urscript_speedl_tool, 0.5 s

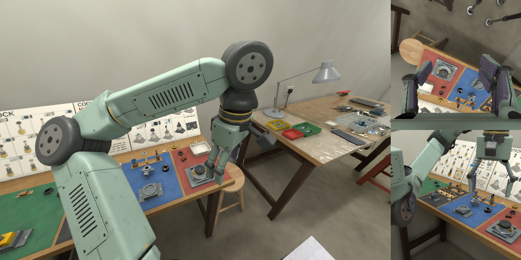R 81 278 239, 1 100 0, -68 1 -73, 88. Base. Camera 514, 0 56 83, 100 0 0

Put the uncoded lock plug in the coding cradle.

speedl(in_tool([-0.207, 0.122, 0.050, -0.01, -0.01, -1.13]), a=5)
rq_move(175)
set_base([0.000, 0.000, 0.000])
